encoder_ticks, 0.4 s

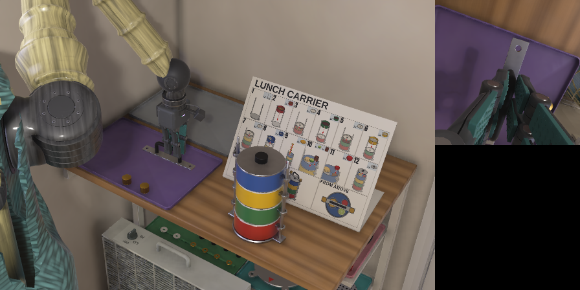R joints 119 -5 -40 127 -90 37 25, 484 -487 975, 1 0 -100, -71 70 -1, 10. Torso joints 815. Base. Camera -882 -268 1985, 79 -20 -59, -23 -97 2
3403,1995,1587,3491,1029,2468,2338,10,815,0,0,2048

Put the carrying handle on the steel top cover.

3454,2037,1452,3469,875,2540,2385,0,816,0,0,2048
